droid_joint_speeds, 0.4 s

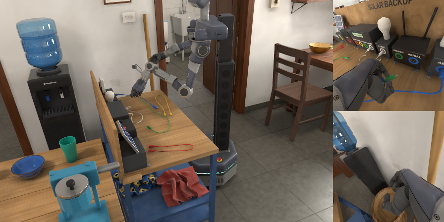R joints 107 67 -117 128 10 -33 121, 446 -272 152, 58 58 -58, 71 -71 0, 12, tips 17 28 106, 17 66 108, 6 44 74, -10 40 66, -21 40 59. L joints 12 25 -31 95 -25 -93 94, 557 212 68, 40 -13 -91, -30 -95 1, 0, tips 18 -37 106, 18 -58 108, 6 -45 63, -10 -43 56, -22 -42 51. Torso joints 563. Base. Camera 261 1888 815, 4 -89 -46, -100 -1 -6

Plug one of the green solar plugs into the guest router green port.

[0.00, 0.00, 0.00, 0.00, 0.00, 0.00, 0.00, 0.87, 0.000, 0.000, 0.000, 0.000, 0.000, 0.000, 0.000, 0.000, 0.000, 0.000, 0.000, 0.000, 0.000, 0.000, 0.000, -0.35, 0.45, 0.21, -0.66, -0.19, -0.55, 0.86, 1.00, 0.000, 0.000, 0.000, 0.000, 0.000, 0.000, 0.000, 0.000, 0.000, 0.000, 0.000, 0.000, 0.000, 0.000, 0.000, 0.000, 0.000, 0.000, 0.000]
